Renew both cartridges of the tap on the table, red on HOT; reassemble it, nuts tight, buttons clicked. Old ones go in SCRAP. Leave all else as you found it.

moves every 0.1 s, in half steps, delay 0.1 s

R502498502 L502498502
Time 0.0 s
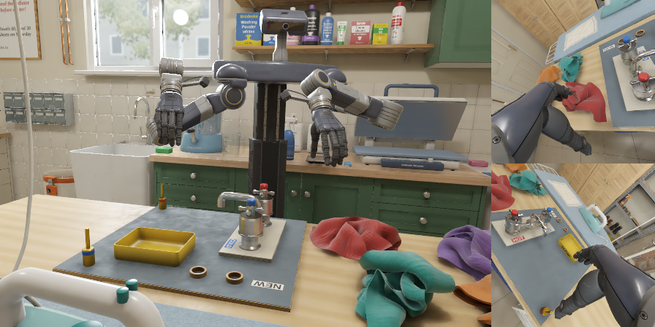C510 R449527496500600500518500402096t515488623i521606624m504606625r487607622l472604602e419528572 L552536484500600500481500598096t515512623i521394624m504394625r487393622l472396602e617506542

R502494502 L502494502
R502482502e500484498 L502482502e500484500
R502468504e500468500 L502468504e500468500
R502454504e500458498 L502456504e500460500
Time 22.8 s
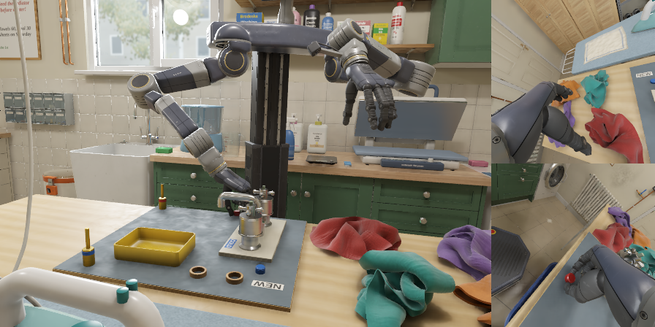C510 R494580493500600500600500496008t515531624i516563625m507544567r490542559l478541554e416492534 L565508448500600500471500596096t515512623i521394624m504394625r487393622l472396602e624479511

Rt500493500i499507500m500500502r500500502l500499502
Rt500492501i499507501m500498504r499500503l500498503
Rt500492501i499507501r499500504l500499504
R501490502498502501500t500490501i499510501m500499503l501499503
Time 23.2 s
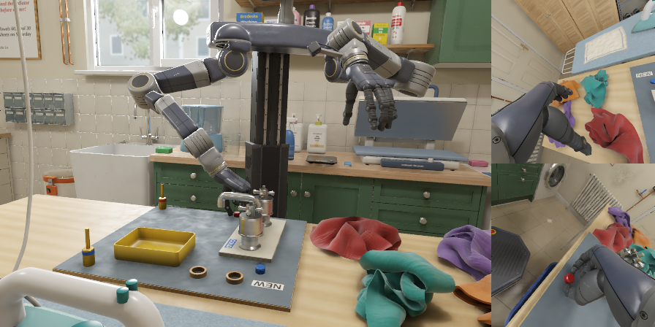C510 R494580493500600500600500496013t515527624i515567625m507543570r490541561l478540556e416492534 L565509448500600500471500596096t515512623i521394624m504394625r487393622l472396602e624479511

R501470502498508501500t500490501i499510501m500500502r500500502
R502448499500518500500t500497500i500503500m500500502r500500502l501500501e488464508
R505438496500530500500t500502500i500497500m500501502l500500501e486454509
R510438493500536500500r500499501
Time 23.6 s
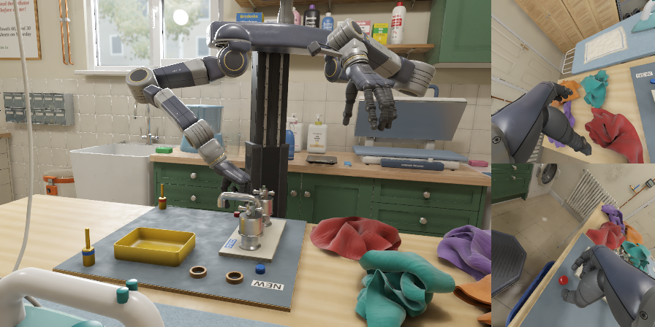C510 R494573492500600500599500486026t515518625i515576626m507542573r490541565l479539559e415488535 L565508447500600500471500596096t515512623i521394624m504394625r487393622l472396602e624479511

R515440489500536500500t500503500r500499501
R520444483500536500500
R522446478500538500500
R526448475500538500500
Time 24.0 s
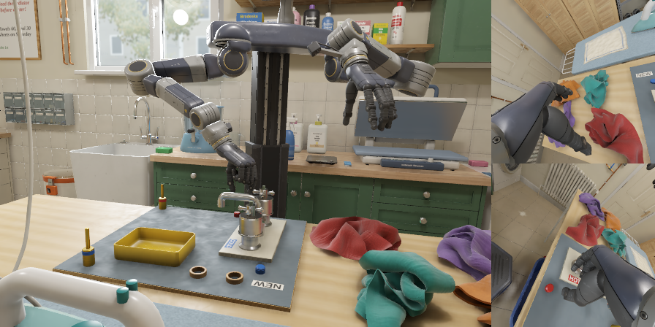C510 R498560489500600500592500460022t515521625i515573626m507543574r490540566l478539559e413481537 L565509448500600500471500596096t515512623i521394624m504394625r487393622l472396602e624479511

R529452472500538500500
R530458468500538500500
R531462465500538500500
R534466462500538500500
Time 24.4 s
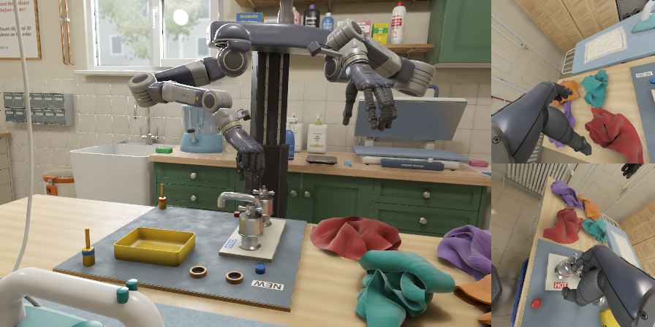C510 R503550482500600500577500436022t515521625i515573626m507543574r490540566l478539559e415491538 L565508448500600500471500596096t515512623i521394624m504394625r487393622l472396602e624479511

R537472459500538500500
R537486463498534501500
R529504472498530501500
R518510484500522500500
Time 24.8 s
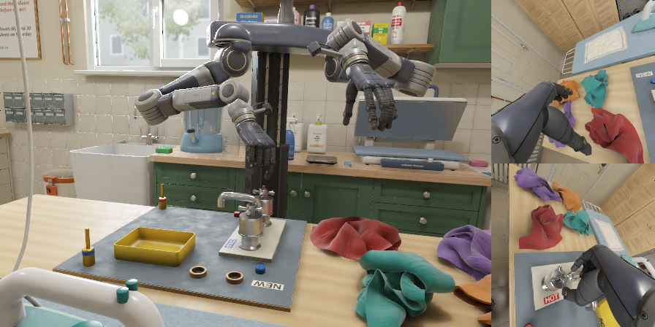C510 R511546473500600500557500418022t515521625i515573626m507543574r490540566l478539559e424505528 L565509447500600500471500596096t515512623i521394624m504394625r487393622l472396602e624478511

R509506495
hold
hold
hold
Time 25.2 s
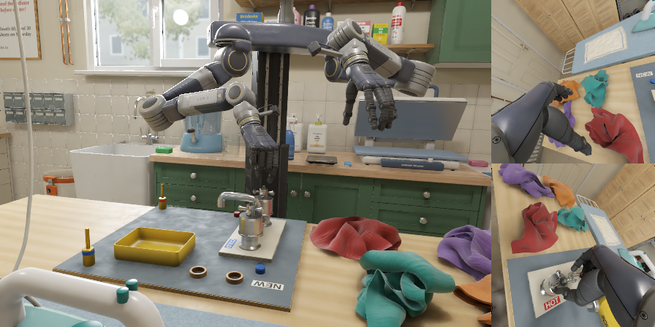C510 R512547471500600500551500414022t515521625i515573626m507543574r490540566l478539559e428510525 L565508448500600500471500596096t515512623i521394624m504394625r487393622l472396602e624478511

R501524502t500505500i501494500
R501546502498498501500
R501546502t500505500i500494500
R501534502499498498500t500505500i500494500
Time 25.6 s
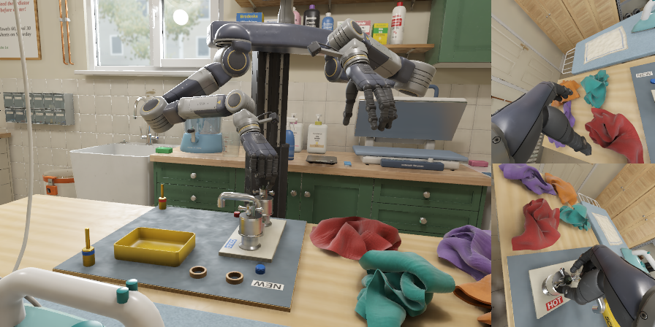C510 R512554471499600500552500414015t515525625i515568626m507543574r490540566l478539559e428511527 L565509447500600500471500596096t515512623i521394624m504394625r487393622l472396602e624479511

R501518504t500505500i500494500
R501506502t500505500i501494500
Rt500501499i500497499
Rt500509497i501490497m500500499r500500499l501500499
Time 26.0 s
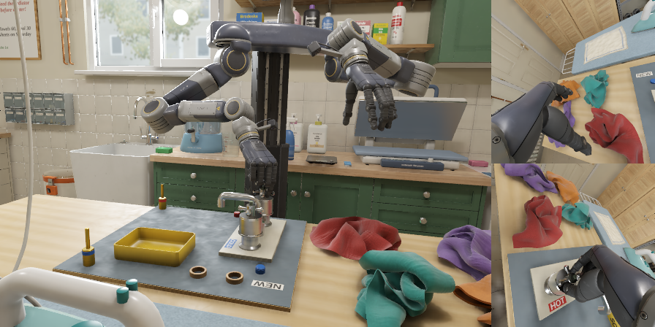C510 R512557471500600500552499415009t515529625i515563626m507543574r490540566l478539559e428512529 L565508448500600500471500596096t515512623i521394624m504394625r487393622l472396602e624478511

R501500504t501517494i502483494m500500497r500500497l501500497
Rt502522492i504479492
Rm500500497r500500497l501500497
Rt503521493m500500497r500500497l501500497
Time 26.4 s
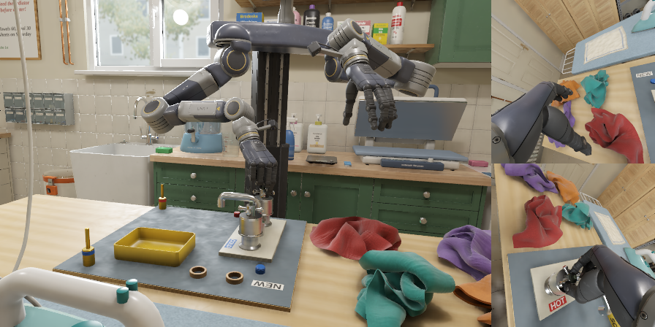C510 R512557471500600500552499415006t515531624i516562626m507543571r490540563l479539557e428512530 L565509448500600500471500596096t515512623i521394624m504394625r487393622l472396602e624479511

Ri502479492m500500497
R501494502m500500497r500501497l500500498
R501486502
R501470504t504520493m500500497r500501497l500501498
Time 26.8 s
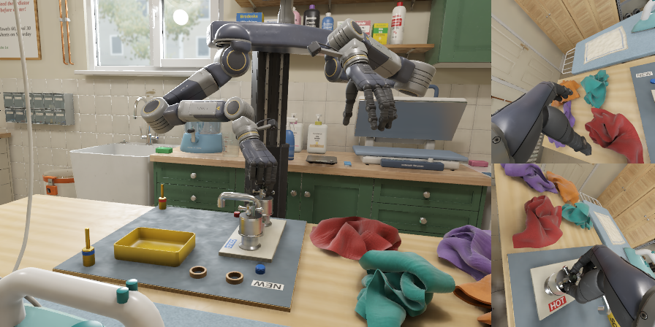C510 R512557471500600500552500415006t514531624i515561625m507544567r490541559l479539554e428512529 L565509448500600500471500596096t515512623i521394624m504394625r487393622l472396602e624479511

R501458504
R501458502m500500497r500501498
R501464502m500501498l500501499
R501478504
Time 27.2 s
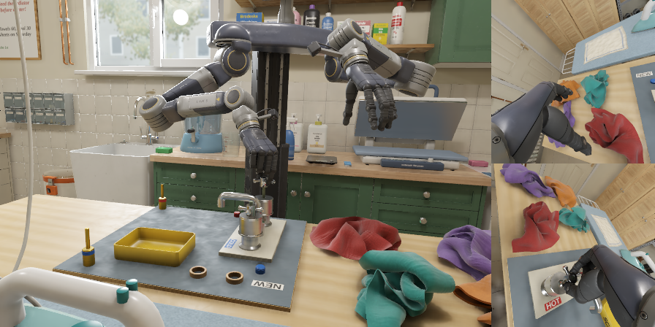C510 R512549471500600500552499415007t515531624i515561625m507544564r490542557l479540552e428510527 L565509448500600500471500596096t515512623i521394624m504394625r487393622l472396602e624478511

Rm500501499r499501499l500501499
hold
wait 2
R477502505
R448506508t504519494i503481493
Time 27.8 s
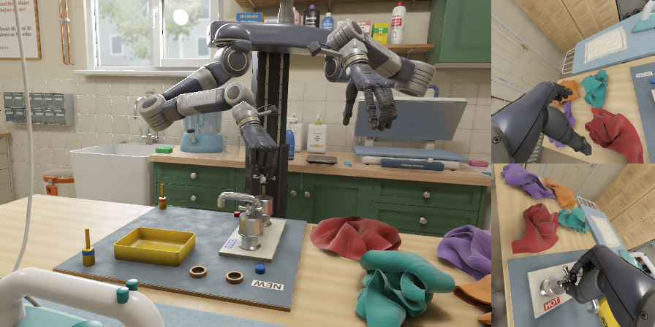C510 R512547471500600500552499415007t515531624i515561625m507545563r489542556l478541551e428509526 L565509448500600500471500596096t515512623i521394624m504394625r487393622l472396602e624478511

R422516512500502500500t504518494
R407526513t503518495i503482494e451434578
R403532512500502500500t503517495e447396557
R403534512500504500500i503483494e452374534
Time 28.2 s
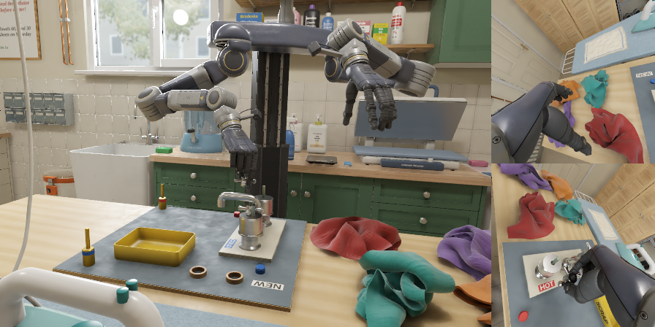C510 R497551473500600500552499414007t516531624i515561625m507545563r489542556l478541551e419500541 L565509448500600500471500596096t515512623i521394624m504394625r487393622l472396602e624479511

R403536512e465370515
R406538513500502500500e480384502
R407538513500504500500e492412496
R409540512
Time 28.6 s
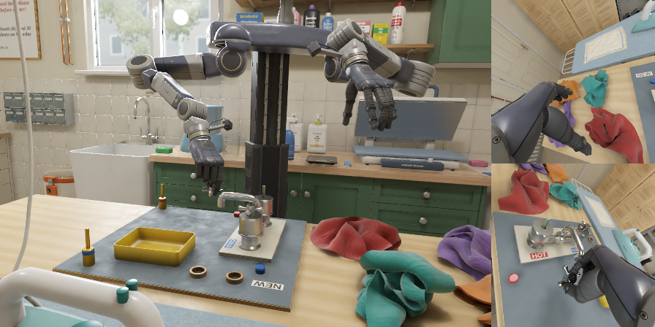C510 R475559475500600500550500413008t516530624i516561626m507545563r489542556l478541551e411473546 L565509447500600500471500596096t515512623i521394624m504394625r487393622l472396602e624479511

R409544512500502500500
R413544511
R439534507499502503500
R468524504e500508494
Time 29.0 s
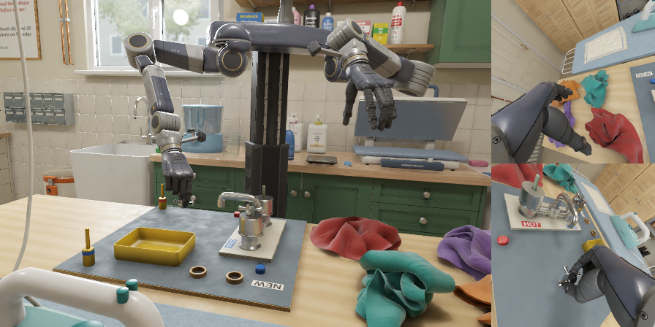C510 R455569478500600500548500412008t516530624i516561626m507545563r489542556l478541551e411459539 L565508448500600500471500596096t515512623i521394624m504394625r487393622l472396602e624479511

R481520506500502500500e499518503
R479520507e497520511
R483520505e498528513
R492522502e499526503
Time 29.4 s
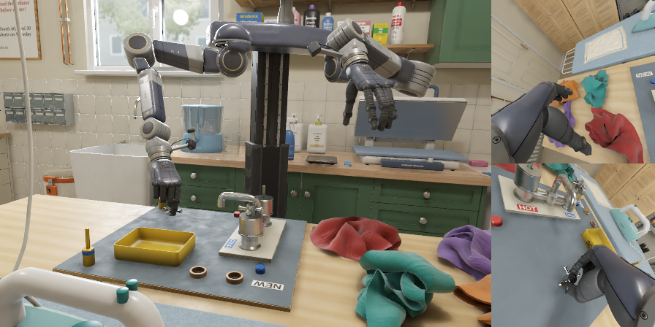C510 R448575478500600500547500412008t516530624i516561626m507545563r489542556l478541551e411461540 L565509448500600500471500596096t515512623i521394624m504394625r487393622l472396602e624479511

R501520502t500509498i501490497
R503512501t500501500i500499500
Rt500499500i500501500
Rt501498500i500503500
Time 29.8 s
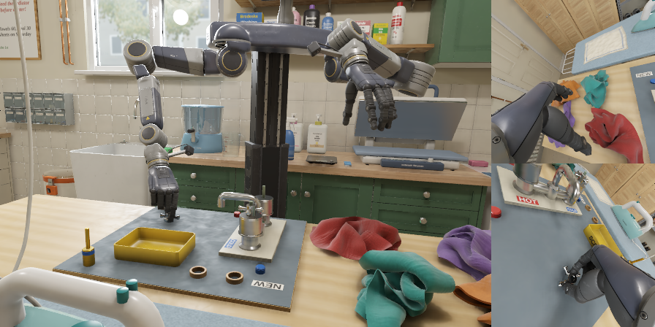C510 R447579478500600500547500412009t516529625i515562626m507545563r489542556l478541551e411466541 L565509447500600500471500596096t515512623i521394624m504394625r487393622l472396602e624479511

Rt501497500i500504500
Rt500494500i500508500m500500502r500499502l500499501
Rt499494500i500508500m500498504r500499504l500499503
Rm499498507
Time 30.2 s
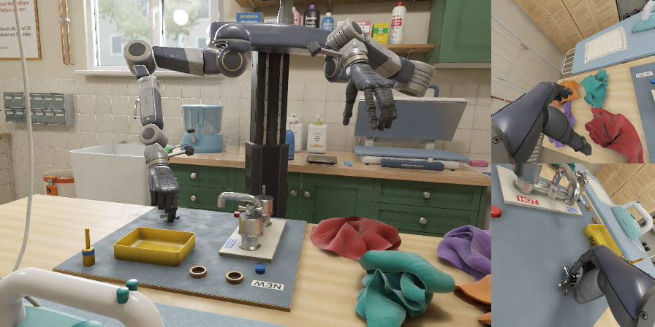C510 R447579478500600500547500412016t516525625i515567626m507545563r490542556l478541551e411466541 L565509448500600500471500596096t515512623i521394624m504394625r487393622l472396602e624479511

Rm499499507r500499506l501499505
Rm500500506
Rm500500502r500499505l500500503
Rm500500502r500500502l500500502
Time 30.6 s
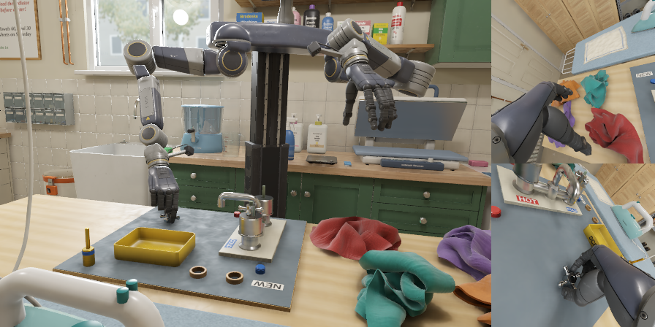C510 R447579478500600500547500412021t515521625i515573626m506543572r490541563l478539557e411466541 L565509448500600500471500596096t515512623i521394624m504394625r487393622l472396602e624479511

Rm500501502r500500502e500510506
Rl501500501
Rl501500501
Re500508506
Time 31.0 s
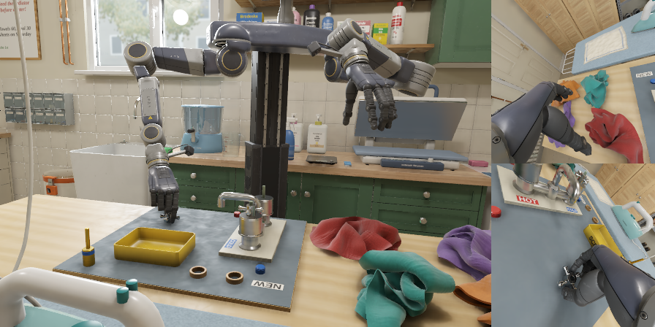C510 R447579478500600500547500412022t515521625i515573626m506544574r490540566l478540559e411467542 L565508448500600500471500596096t515512623i521394624m504394625r487393622l472396602e624478511

hold
hold
Re500510513
hold
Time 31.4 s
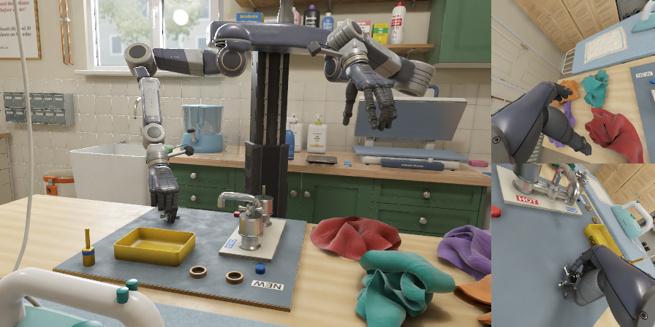C510 R447579478500600500547500411022t515521625i515573626m506544574r490540566l479539559e411468543 L565509448500600500471500596096t515512623i521394624m504394625r487393622l472396602e624479511

R501490504500498500500
R501466504500494500500
R504446501500488500500
R510438497500476500500
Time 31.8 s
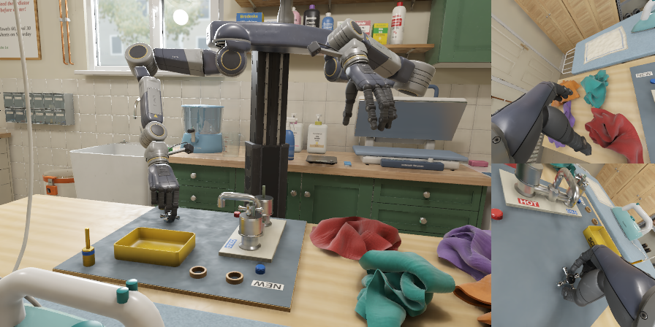C510 R447576478500600500548500413022t515521625i515573626m506544574r490540566l479539559e411466546 L565509448500600500471500596096t515512623i521394624m504394625r487393622l472396602e624478511

R518440490500466500500e503466495
R524444484500464500500
R529448480500464500500
R536452476500464500500
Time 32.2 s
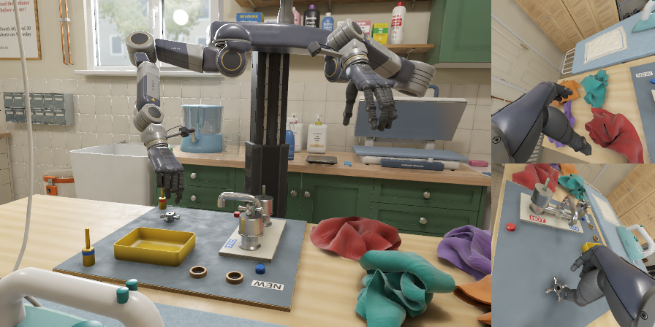C510 R450563476499600500566500425022t515521625i515573626m506544574r490540566l479539559e411457544 L565509448500600500471500596096t515512623i521394624m504394625r487393622l472396602e624479511

R541458470500466500500
R544464467500466500500
R547470468499464498500
R549474468499464498500
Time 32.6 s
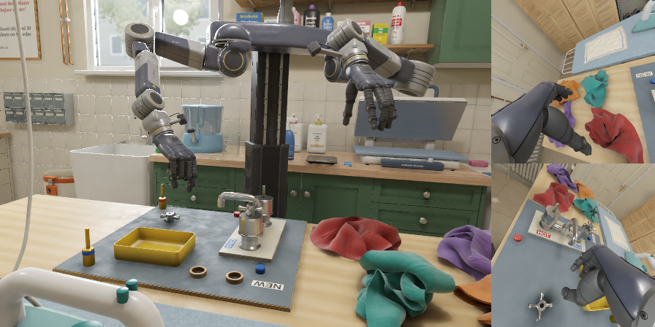C510 R457555470499600500582501443022t515521625i515573626m506544574r490540566l479539559e413453535 L565509447500600500471500596096t515512623i521394624m504394625r487393622l472396602e624479511

R550476465500464500500
R551480463500466500500
R551482463500466500500
R552484465500464500500
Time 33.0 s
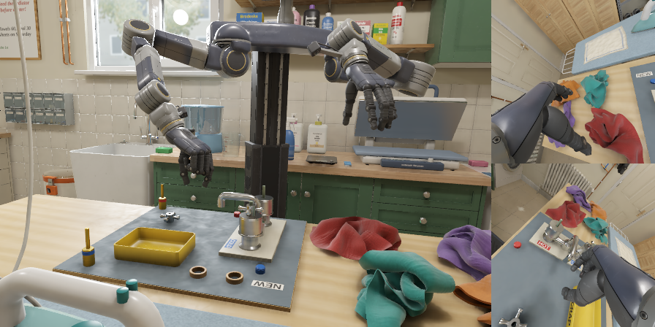C510 R469549461500600500596500471022t515521625i515573626m506544574r490540566l479539559e416453522 L565509448500600500471500596096t515512623i521394624m504394625r487393622l472396602e624479511

R552486465500464500500
R552490465500466500500
R552490465500466500500
R551492463500464500500
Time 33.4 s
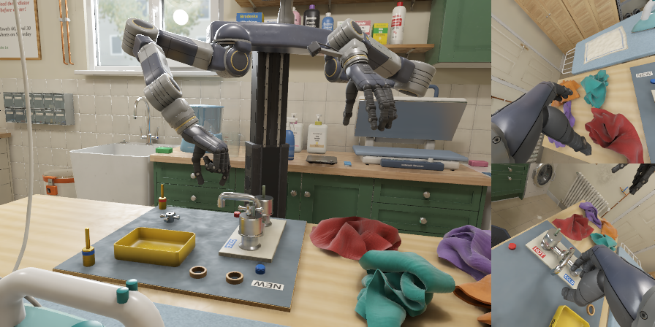C510 R480546452500600500600500497022t515521625i515573626m506544574r490540566l479539559e422456507 L565509447500600500471500596096t515512623i521394624m504394625r487393622l472396602e624479511

R553494462500464500500
R554496464498464501500
R552498465498464501500
R551500463500466500500
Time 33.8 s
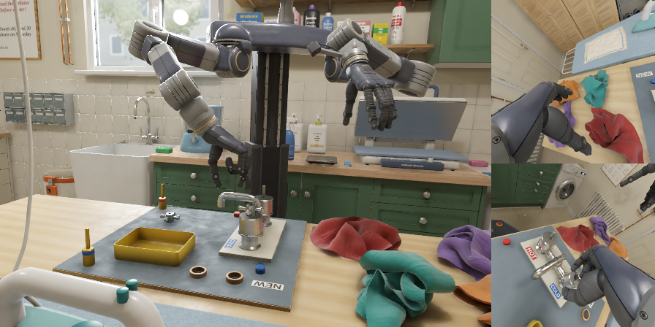C510 R492545443500600500597500525022t515521625i515573626m506544574r490540566l479539559e433460493 L565509447500600500471500596096t515512623i521394624m504394625r487393622l472396602e624479511

R548504466500468500500
R540508475500472500500
R527508485500482500500
R513504494498492501500
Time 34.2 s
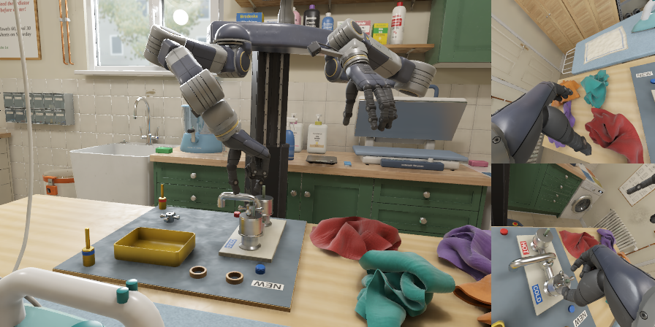C510 R502547436500600500588500548022t515521625i515573626m506544574r490540566l479539559e447465481 L565509447500600500471500596096t515512623i521394624m504394625r487393622l472396602e624479511

hold
hold
hold
R499522504500500500500t500506500i500494500
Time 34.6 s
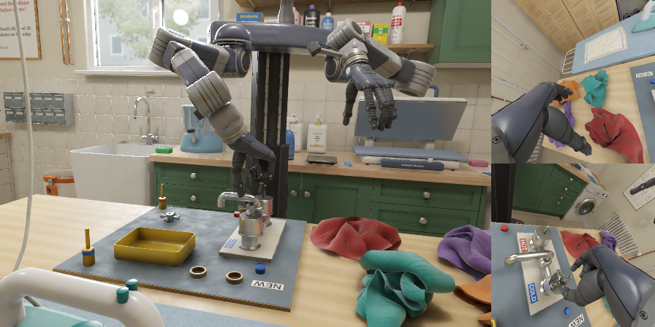C510 R503547434500600500586500551022t515521625i515573626m506544574r490540566l479539559e449466480 L565509448500600500471500596096t515512623i521394624m504394625r487393622l472396602e624479511

R499544504500498500500
R501546504t500506500i500493500
R503534501500498500500t500505500i500493500
R501518504t499505500i500493500
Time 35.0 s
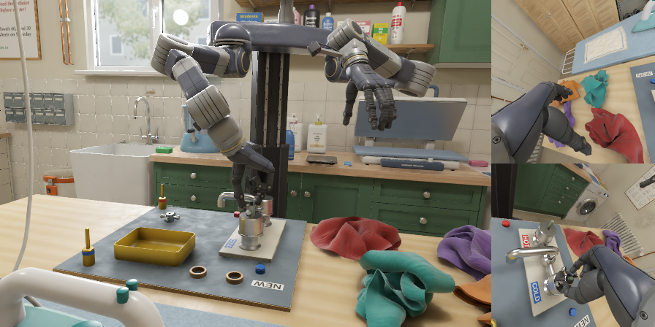C510 R503555435500600500586500552014t516527625i515567626m506544574r490540566l479539559e451471479 L565509447500600500471500596096t515512623i521394624m504394625r487393622l472396602e624479511

R499506504t499505500i500493500
Rt500503499i501494498
Rt501511496i502486495m500500498r500500498l500500499
Rt503519493i504479492m500500497r500500497l500500497
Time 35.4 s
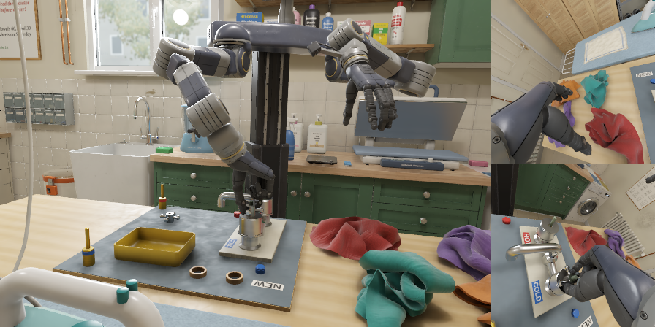C510 R503557435500600500585500552009t515530625i515563627m506544574r490540566l479539559e451473479 L565509448500600500471500596096t515512623i521394624m504394625r487393622l472396602e624479511

Ri503481493m500500497
Rt502511497i502488496m500500497r500500497l501501498
Rt501508498i501490497m500500497r500500497l501501498
Rm500500497l501501498
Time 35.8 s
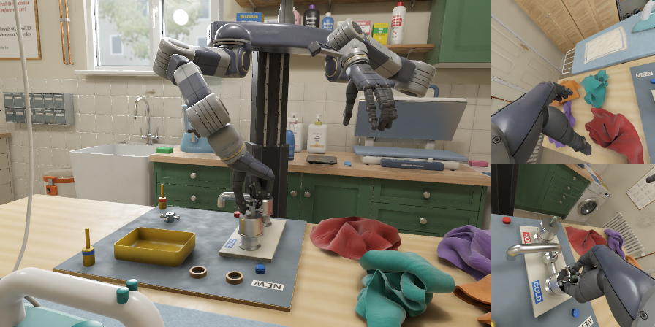C510 R503557435500600500585500552007t516531624i516562626m507544571r490540563l479540556e451473479 L565509447500600500471500596096t515512623i521394624m504394625r487393622l472396602e624479511

Rm500500497r500500497l500500498
Rm500500497l500500498
Rm500500497r500501497l500500498
hold
